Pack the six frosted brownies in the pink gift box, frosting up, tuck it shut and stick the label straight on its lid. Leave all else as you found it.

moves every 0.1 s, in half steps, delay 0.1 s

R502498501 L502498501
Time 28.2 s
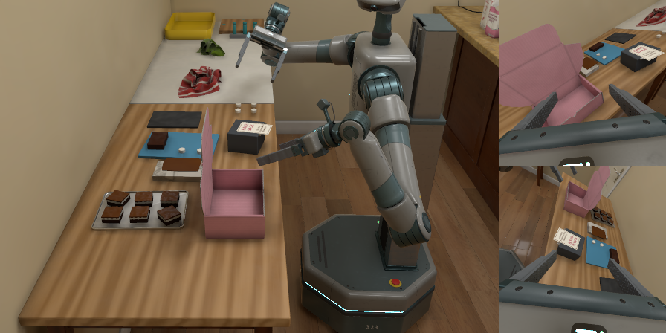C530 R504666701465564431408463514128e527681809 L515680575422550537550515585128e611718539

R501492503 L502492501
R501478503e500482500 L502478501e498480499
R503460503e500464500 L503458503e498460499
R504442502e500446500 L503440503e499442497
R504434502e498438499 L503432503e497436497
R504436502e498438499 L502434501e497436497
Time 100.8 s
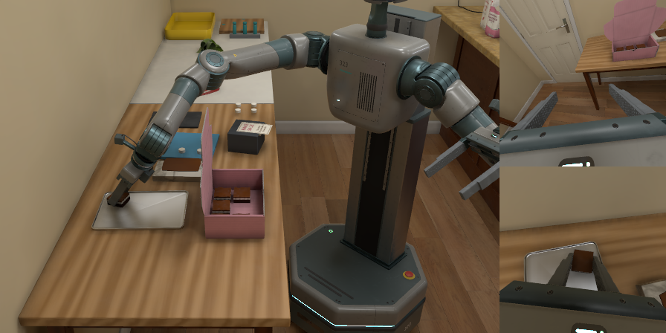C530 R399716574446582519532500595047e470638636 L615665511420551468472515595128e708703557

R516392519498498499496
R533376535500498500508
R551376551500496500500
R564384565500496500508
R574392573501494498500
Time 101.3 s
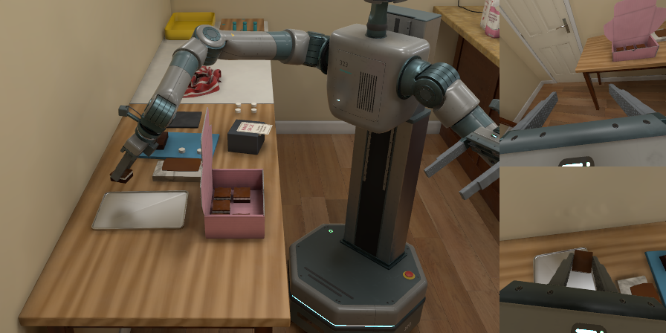C530 R405695579445581517530501595045e467621645 L615665511420550468472515595128e708703557

R581400578
R583404581501494498500
R589408579501494498500
R594412577501494498500e507420583
R602416572501494498500
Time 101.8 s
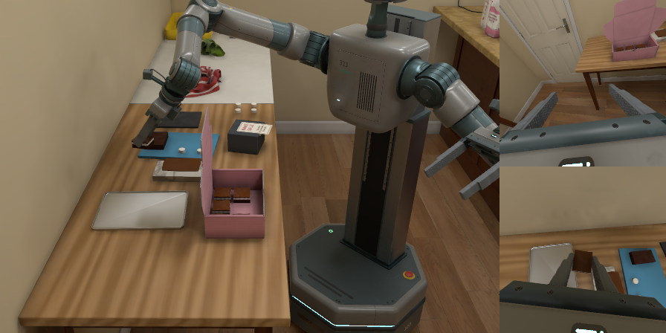C530 R421675593444581514526501597044e463601665 L615665511420550468472515595128e708703557

R611422562501494498500
R621430553501492498500
R627438543503492499500
R634450531503492499500
R641460519503492499500e535448493
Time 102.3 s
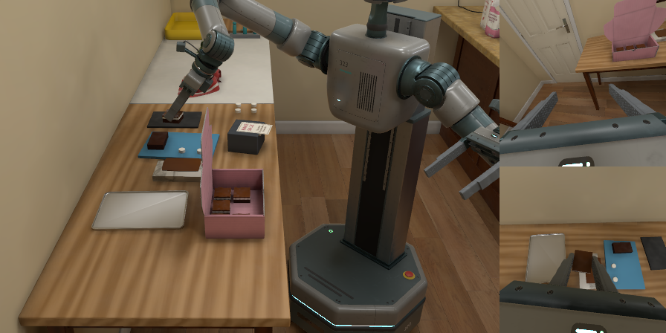C530 R444661604443582511520501598044e467587678 L615665511420550468472515595128e708703557

R643474504501492498500e542452472
R645486488501490498500e546456450
R639506466501490498500
R628526444501490498500
R609546423501490498500
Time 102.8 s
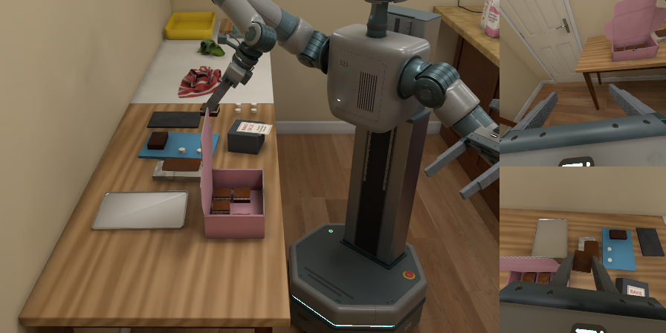C530 R472657603442581508514500599044e475577673 L615665511420550468472515595128e708703557

R587562408501488498500
R567574398499488497500
R551582391498490499500e536552379
R536588390498490499500e537560383
R530590389497490501500
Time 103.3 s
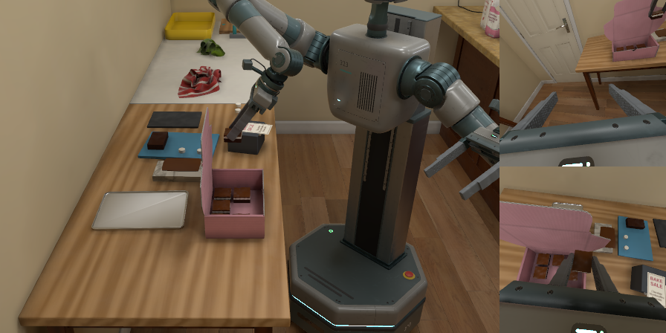C530 R487671583443582505507499600044e483582649 L615665511420551468472515595128e708703556

R526592394497490501500
R523594401497490501500
R519590421
R511582451
R505562476
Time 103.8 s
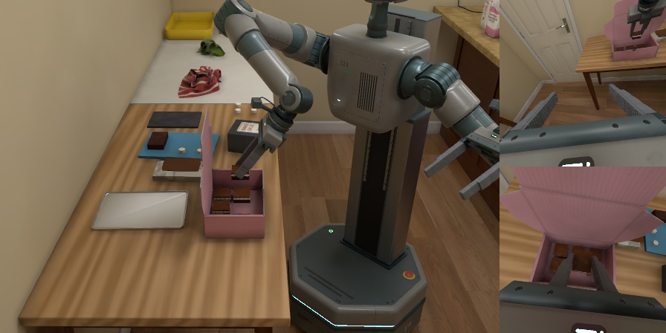C530 R492689563442582501501500600044e490596629 L615665511420551468472515595128e708703557

hold
R499514502
hold
hold
hold
R499518502
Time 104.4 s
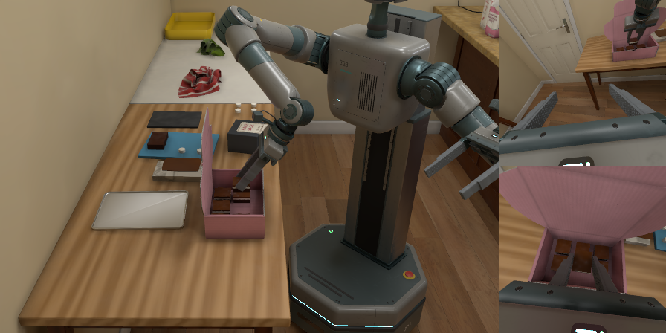C530 R492696561442582500501500600044e490602625 L615665511420550468472515595128e708703557

R499540502
R499566502
R497580503501500498500e501550477
R497580503
R498574504
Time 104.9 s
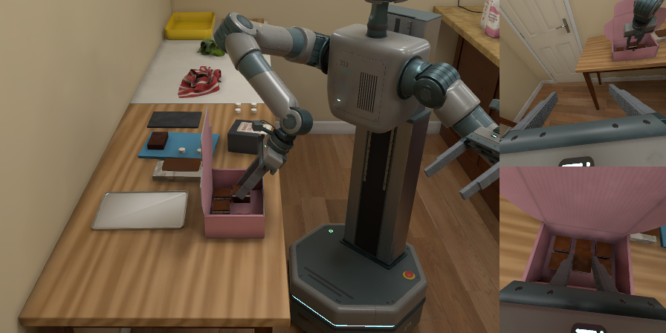C530 R492704561442582500501500600044e490608623 L615665511420551468472515595128e708703557

R501560503
R501546503
R501528503
hold
R501504503
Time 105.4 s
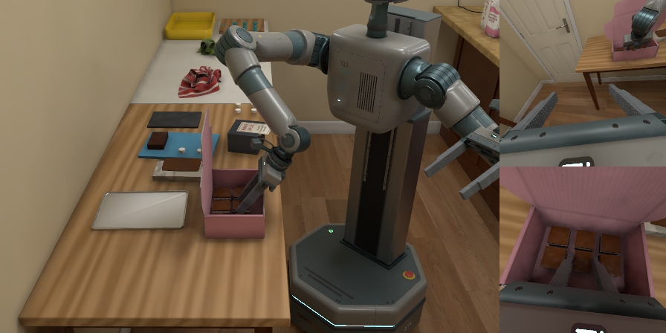C530 R492716561443582501501500600044e490615620 L615665511420551468472515595128e708703556

R501502503500500500512
hold
hold
hold
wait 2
R503470503 L474494507503508497500
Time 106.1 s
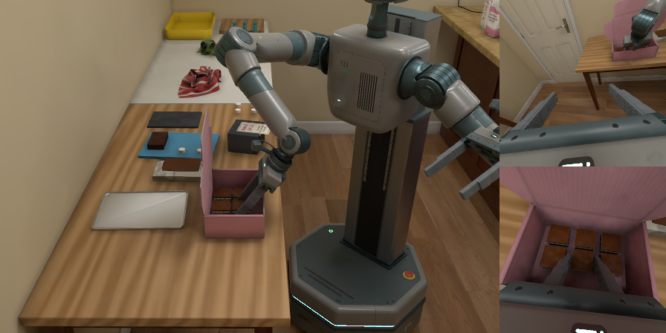C530 R492717561443582501501500600056e490616620 L615665511420550468472515595128e708703556

R506440502 L443488512506518491500
R507400503 L406482518510528487500
R509378506500498500500 L383480522510536485500
R505364515499494502500e503410540 L369486525511540483500
R500364526499490502500e499406551 L367492526509540484500
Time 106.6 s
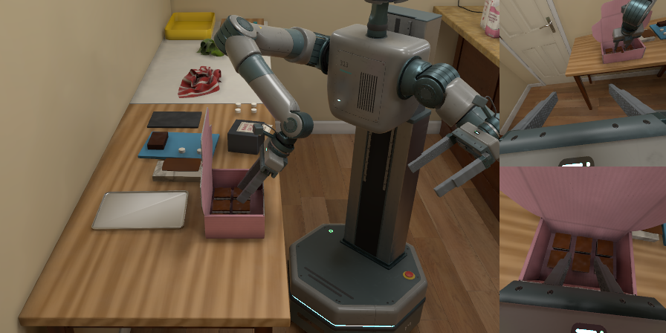C530 R493702561443582500500500600056e490608623 L601663513420557484488512599128e708690546

R493384538499486502500 L381498523507534488500
R488408545499484502500 L402504518506528491500
R482430549499482502500 L418508516505524493500
R482440551500480504500 L426510513504522495500
R477448556500478504500 L427514509504520495500e471268482
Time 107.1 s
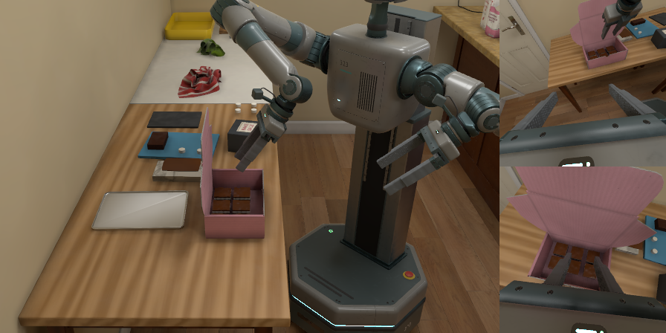C530 R492682568442581493490501599056e487592635 L579664517424565505512506599128e707655531

R475452561498476504500 L427516505502520494500e443280481
R472456564498476504500 L422520505502520494500e414318474
R466454573498472504500 L412526505502524494500e379344464
R460452583498468504500 L400536502501528492500e352372455
R453448595498462504500 L392544499500532489500e331404449
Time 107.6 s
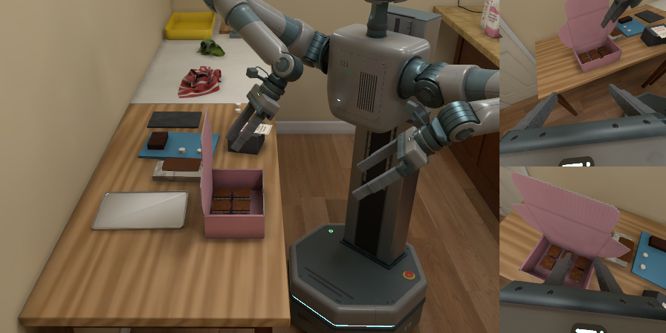C530 R486673580442579482472501596056e480584652 L564668518429568518527503596128e696614527

R446446606498458504500 L386550499498534488500e320444444
R444446611500454504500 L395550498500532489500e333474449
R443448615500452504500 L412544499499528491500
R441452614500452504500e456542730 L439530501500520496500
R438458615500452506500e467566739 L467516502
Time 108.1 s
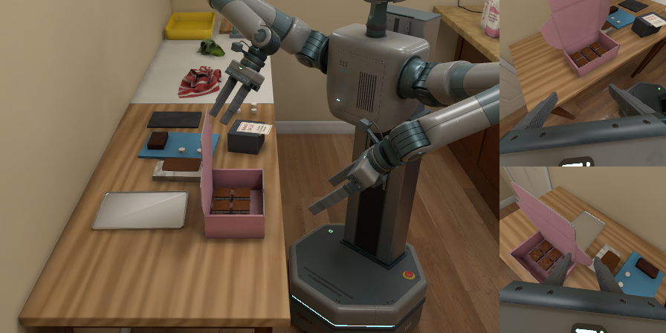C530 R475662601448578465445500583056e468582688 L543678516440573533548500588128e664600517

R434464616498452506500e482592741 L486504503
R431474617495452507500e497618741
R427486615493454506500
R424498614493456506500
R423508609491458507500
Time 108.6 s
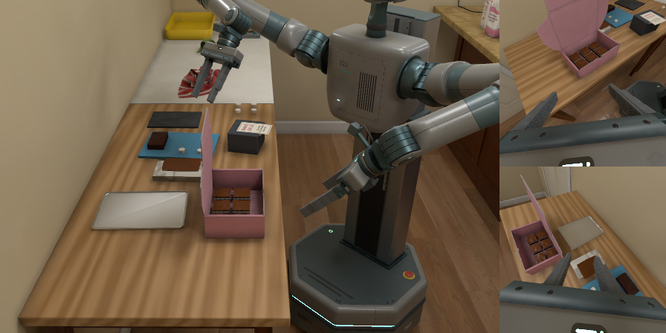C530 R461657624459575447421500561056e465600737 L540679517442573534550500586128e657601515

R425512605491462507500
R434514594490466504500
R444512579491472505500
R462510556494480504500
R479506530497488503500
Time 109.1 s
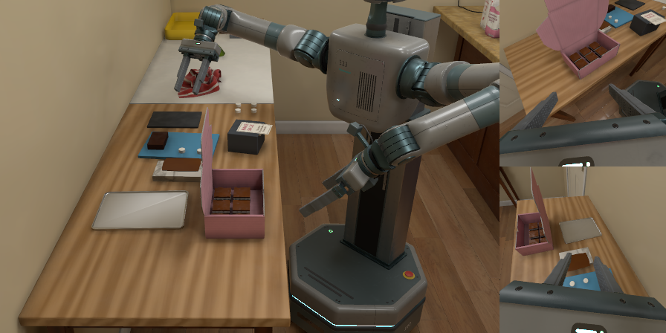C530 R447659643472570434408500539056e474633768 L540679517441574534550500586128e657601515

hold
R498498504
hold
hold
hold
hold
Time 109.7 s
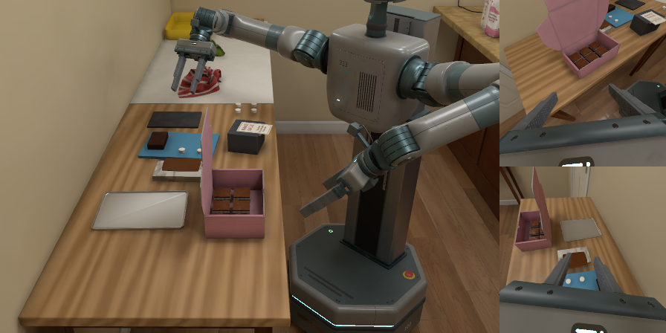C530 R445660645474569432407500536056e477638771 L540679517442574534550500586128e657601515

R504498500 L504498502
L504496502
hold
hold
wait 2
B500502498
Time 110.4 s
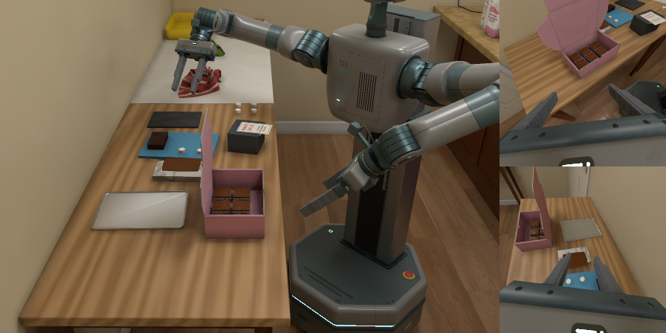C530 R446660645474569432407500536056e477638771 L540679517442574534550500586128e658601515

B500508493
B500516485
R505496498 B501526477
L507500499500500500500 B501535470
L505500498 B502543463
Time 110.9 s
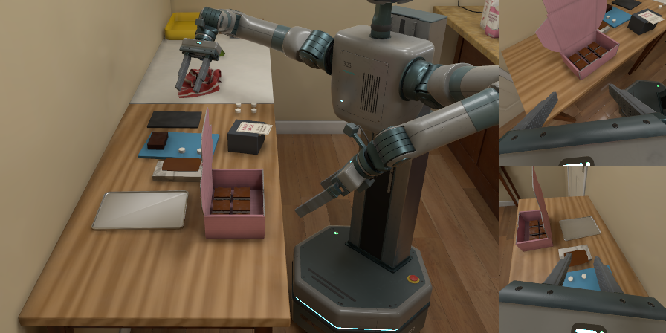C530 R449660648471569434409500541056e484638772 L538679515443574537554500584128e656601509

B502550456
B503556449
B503562444
B504566440
B504570437
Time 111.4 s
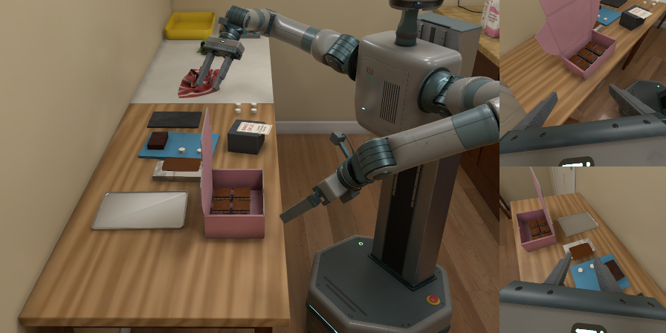C530 R466660654460569440417500556056e519638770 L530679508451574546568500573128e645601483

B505572435
B505574434
B505574434
B505573434
B505571436
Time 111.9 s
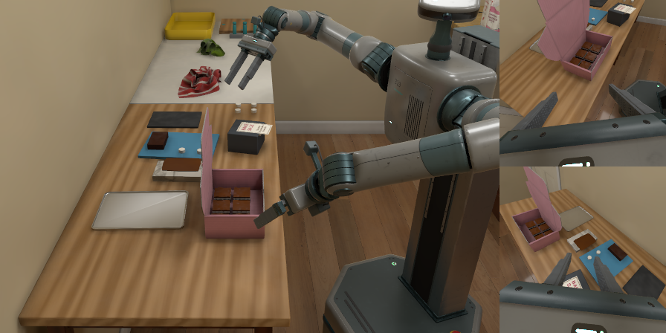C530 R489660657447569451432500574056e568638759 L517679500463574556583500555128e624601451

B504568438
B503564442
B503558447
B503552453
B502545460
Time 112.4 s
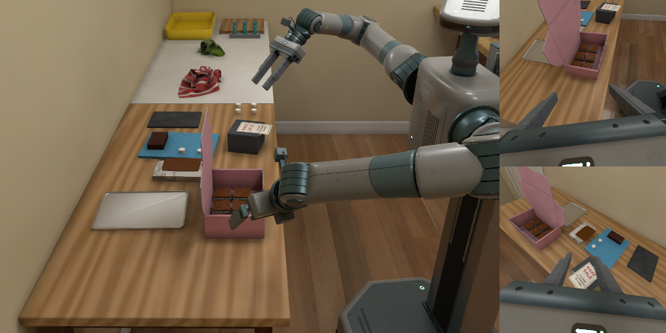C530 R510660656437569463449500586056e609638739 L505679497475574563593500537128e598601425

B501538466
B501530473
B500521481
B500512490
hold
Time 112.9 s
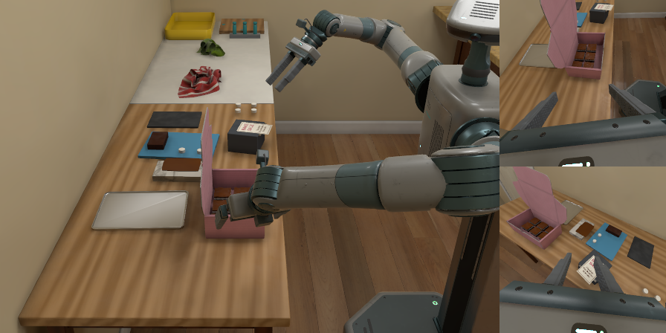C530 R519660654434569470458500591056e628638724 L498679496482574565596500527128e582601414

hold
hold
hold
hold
hold
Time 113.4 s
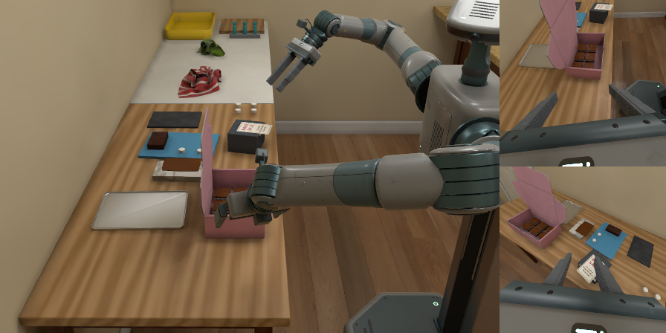C530 R519660655434569470458500591056e629638723 L498679496482574565596500527128e581601414

hold
hold
R495488474502498496500 L512488477503490503497
R487478447504494491496 L523478449505480504492
R476464410507490483500 L534466417508466507500
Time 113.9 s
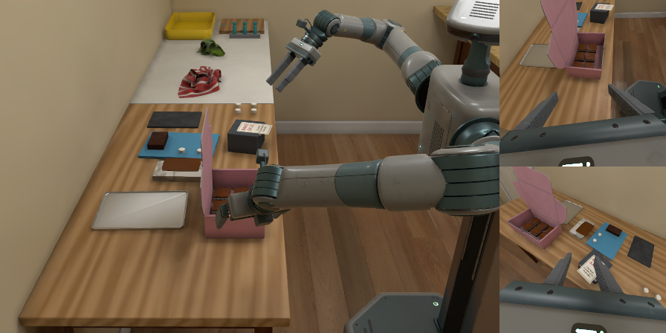C530 R519659653435569469458500591055e629637723 L499678495480573565596500529120e582601413

R470454388508488480500 L543460394509460510496
R464452375511486479497e369352440 L548456388510456513500e649540425
R462452376511486479494e372356426 L548456388508456512495e653576422
R460458391509484482500 L544460401506460511500e636604430
R458466407508484486500 L537466414504464510500e612628442
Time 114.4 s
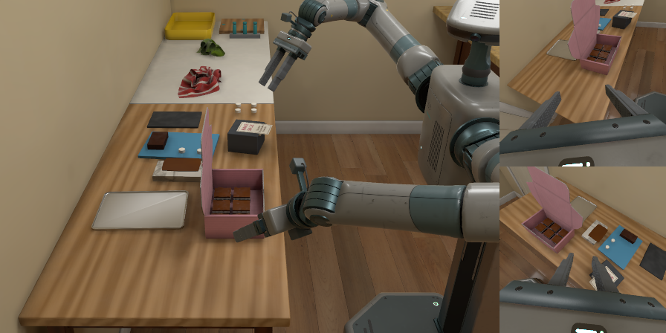C530 R512651631448580469450501587046e607613715 L507670474457567560584505555111e608606399

R457472420505482489497 L533470425504468510495e588662454
R454478434502480494500 L528472431503472510500
R450482443501476498500 L527474433503472508500e542716482
R445486450500474500500 L525478433501472507500e522702500
R438490455499472502497 L527480423503470510492e517674516
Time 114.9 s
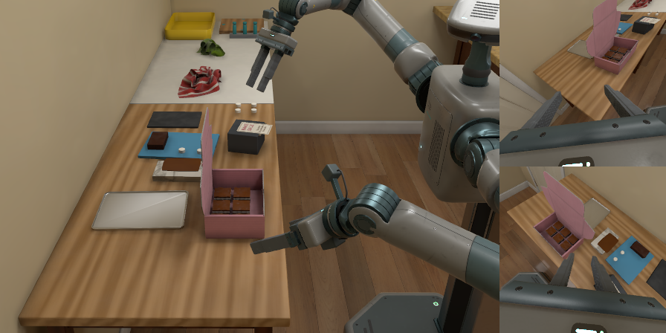C530 R503646616458584466439502579043e590598702 L513665460441562552570508571106e627641390

R427494462496466505500 L529484402504466512500e528668527
R416500468495458507500 L530494385507464516489
R412504473493454508500 L517524379510468517500
R414510478493452508495 L497558395515480517493
R422514484493452508500 L472592430518500514500
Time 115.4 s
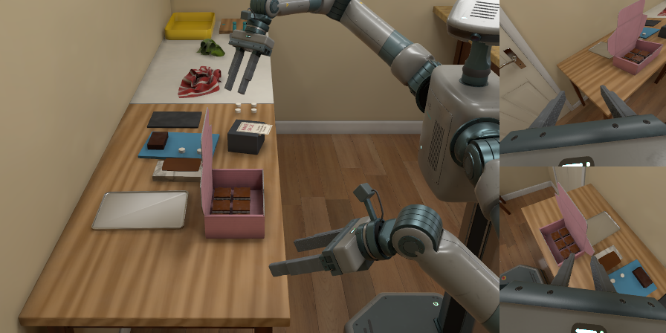C530 R487646608467582454420502560034e576601694 L517664440425552540552510585080e632677395

R431516489493450506497 L453610466520516508495
R442520494496450505500 L442620500520530504500
R453522498498450504497 L437618522519536501494
R464528503501450503500 L435614538516540498500
R475532503501450503497 L435604549515544495494e395530531
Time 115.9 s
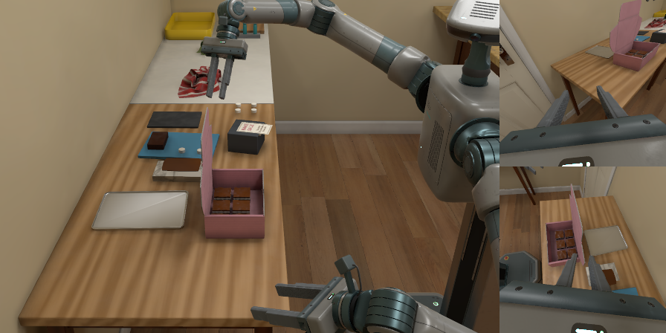C530 R474650606483580442404501529029e561610685 L507686436430542557564501577069e631695403

R482544497503452503500 L433588564509546493500e372522534
R486554488504458502500 L432570576506546490493e354512540
R490558477504470502500 L432540593500546489500
R497554471e470522466 L434514603492546488494
R503536477 L441484612485544490500
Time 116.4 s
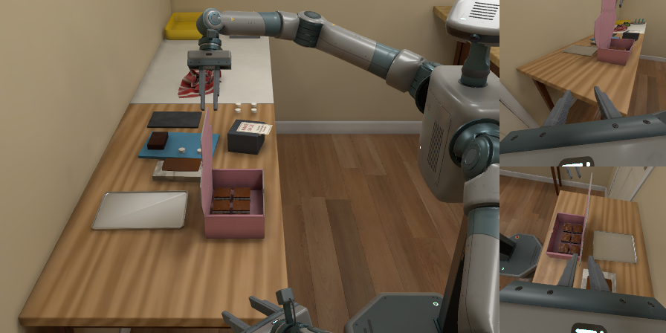C530 R470660604500581441400500500026e550617674 L493702449455542579585492553050e607699410

R505518489 L447460614480540492495
L456440614477534493500
L459426611476530497496
L465414607475526498500
L469408602474524500496
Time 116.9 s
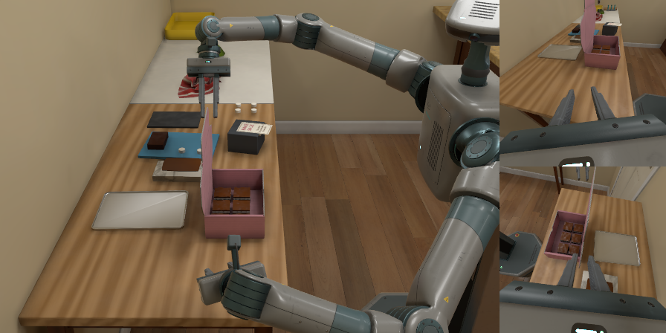C530 R470663602501581442400500499026e549618673 L482694472479555581595493530042e578690420

L472406601474522500500
L473404599474520500496e393422573
L472406601474520500500e398406571
L474406602473520502496e403396573
L473408603473522502500e415380571
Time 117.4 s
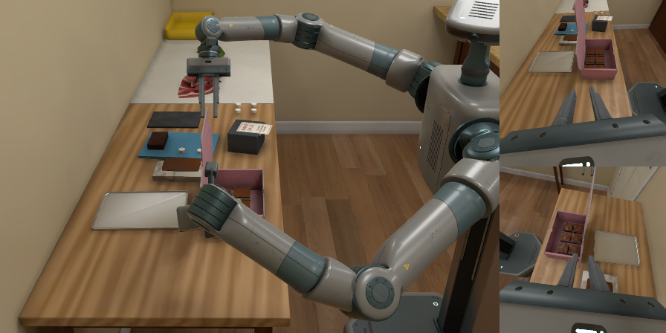C530 R470663602500581442400500499026e549618673 L476676492491568572599496516029e557675432

L474412602475522503497e422374576
L473422603477522504500e432372578
L477440599479518504500
L486478583485512505500
L493508560
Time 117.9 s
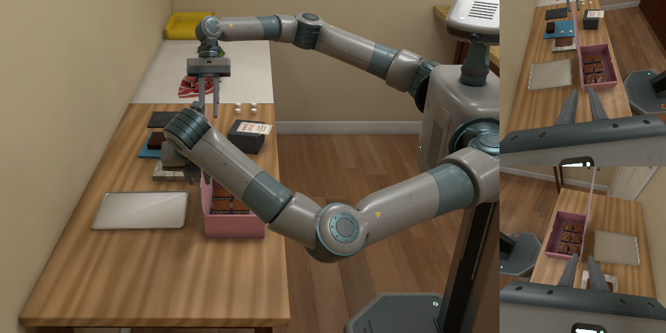C530 R470663602500581441400500499026e549618673 L470661513500580561600499501027e541651446

L500522532497502501500
hold
hold
hold
hold
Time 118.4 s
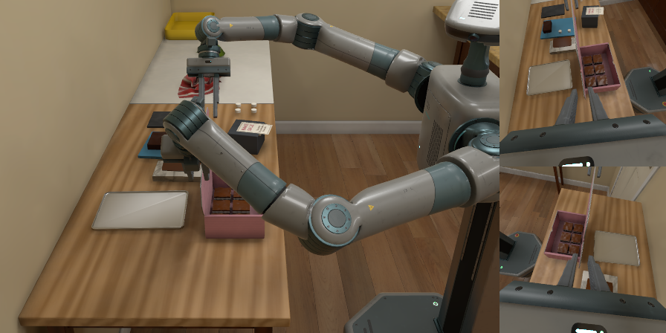C530 R470663602500581441400500499026e549618673 L469663518500581559600500499027e539649451

hold
R503500499500500500497 L502500501500500500497
R503508493500502500500 L503508508
R505520487 L503518519500500500496
R506532481498504499500 L506530528
R505540476498504499500 L505538535503500499497
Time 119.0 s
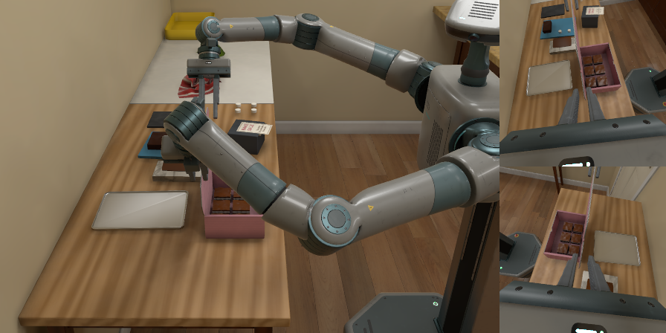C530 R470664601500581441400500500026e549619673 L469664519500581559600500500020e539650451

R504540474498504499495 L505540535
R504538474 L502538531
R503530476500500500495 L503530525
R504522480500500500500 L502524520
R503514486 L504514512
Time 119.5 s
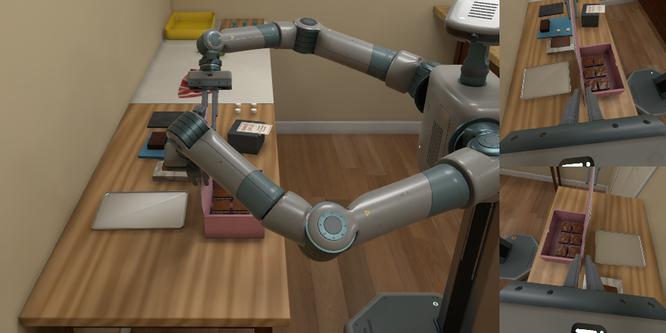C530 R470672596499581441400500502014e548623673 L470672526501580559600499499017e538655453

L504506506500500500497
hold
R503498499500500500496 L502498501500500500495
L502498501500500500496
R502498501500500500497 L502498501500500500497
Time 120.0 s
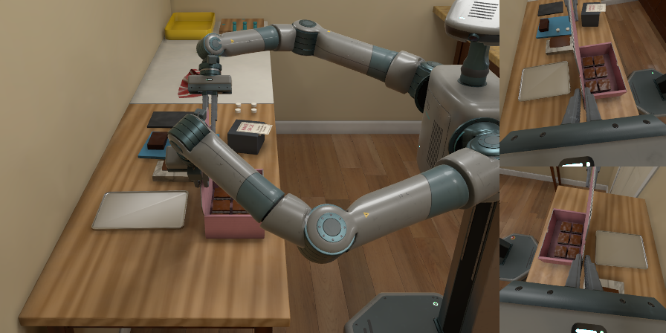C530 R470674595500581441400501502009e547624673 L470674527501580559600499500012e538657453

L503498499499500502497
R502498501500500500497
L503498499500500500497
hold
L503498499500500500500
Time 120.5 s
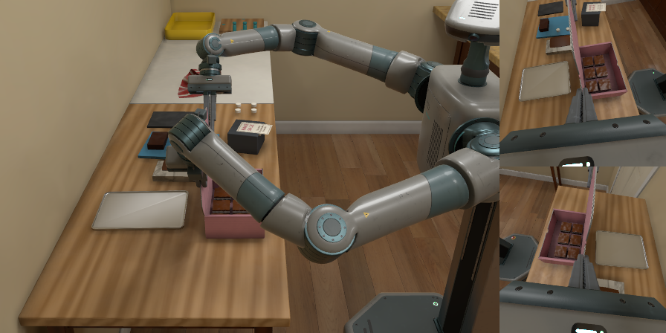C530 R470674595500581441400501501002e547624673 L470674527500580559600500500002e538657453

R504498502500504500500 L503498499500498500504
R506498500501516503504 L506498500499484502500
R509498499501530503500 L509498499499470502500
R513498499501542503500e532472539 L513498501499456502500
R515498500502548501500e536466538 L514498502497452501500
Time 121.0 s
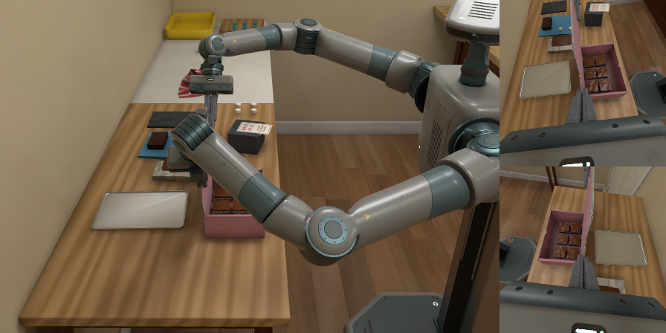C530 R470674595495581441400500508002e549623675 L470674527497581559600500506002e540658451

R516498498502552501500 L514500502497448501500
R516498498504552502500 L516500502497448501500
R517498496504552502500 L518500503497448503500
R517500496506552502500 L518500503495448502500
R517500494506552502500 L518500503495448502500
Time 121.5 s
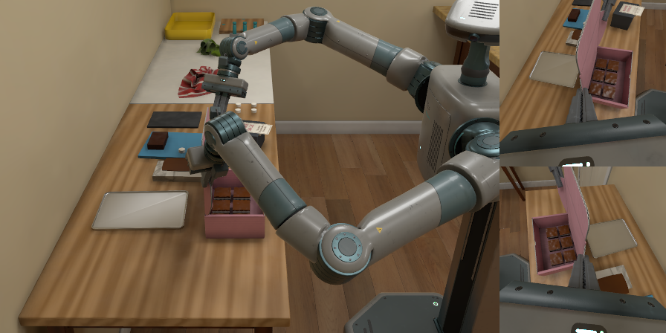C530 R473674594475581447409498541002e557615683 L473674528475581554592501540003e545662443

R519500495506552502500 L517502505495448502500
R519502495504552502500 L519502506495448502500
R520502493504552500500e507426462 L519502506496448500500
R520502493503552499500e500436457 L519504506497448501500
R520504493503552499500e491460459 L519504508497448501500
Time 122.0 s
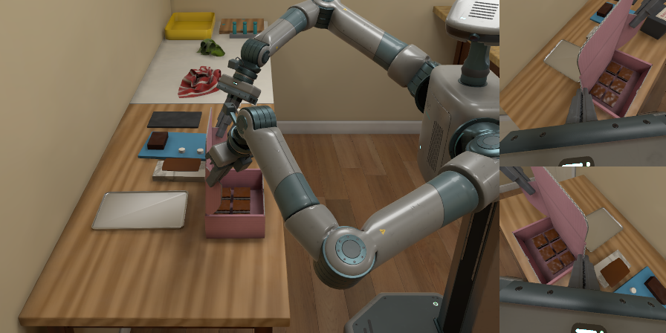C530 R476675593456581462429495571002e562601681 L476674529457581539571505570003e546662441

R521504491502552501504e483476463 L520506508497448501500
R521506491500552500500e480480459 L520506508498448499500
R521506491498552499500 L520508508501448498500
R522508489498552499500 L521508511503448499500e476492544
R522510489497554497500 L521510511505448498500e477472536
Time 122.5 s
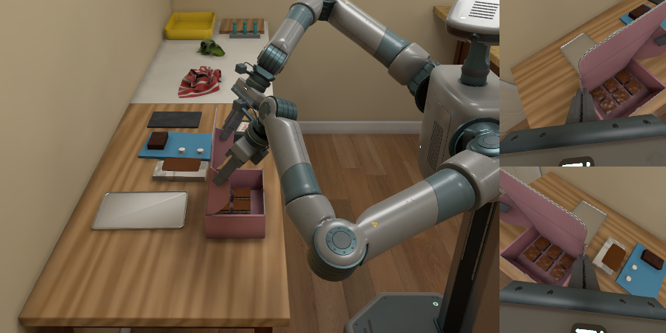C530 R480675592444581480459494591002e560594674 L479675530445581520542506591003e542661447

R522510489494552498500 L521510511505448498500e477452530
R522512487491552496500 L521512511508450497504e479438524
R524512488488550497500 L523512512510450496500e481436525
R529518488487544501500 L528518511513456501500e488448514
R537526489487536505500 L537524509512464507500e494462504
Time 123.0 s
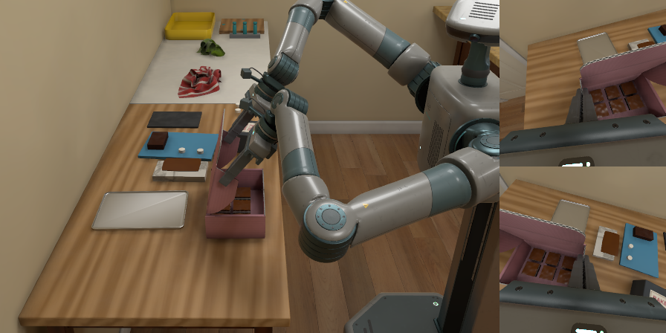C530 R483677589440580497493498600003e556590663 L483677533440580503507502600003e538652452

R552546493491522518500 L552544506511478520500
R562564497492510529500 L561562503509492530500e512510475
R565584500496500537500 L563582500505502536500e517530470
R558596502499494540500e437616491 L556594499501508539500e516546476
R544596503505492536500e435636491 L543594496496510537500e514564486
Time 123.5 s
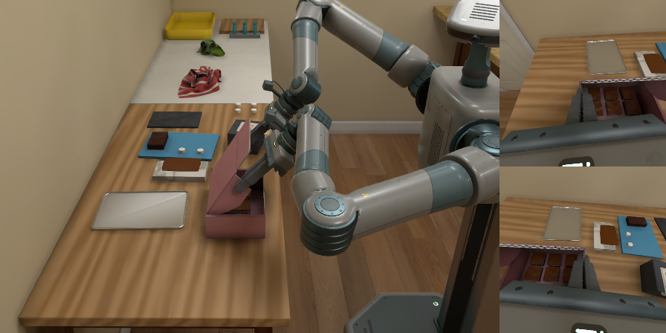C530 R493684588428569502508505600003e551595660 L493685534428569498493495600003e539649451

R530584501508492529500e445630491 L529582497494508530500
R516552502505496513500e471578492 L516550498495506513500
R508518501503498497500 L507518499497504497500
R502492501501500481500 L503490499498502480500
R497476501500500468500 L498474499498500469500
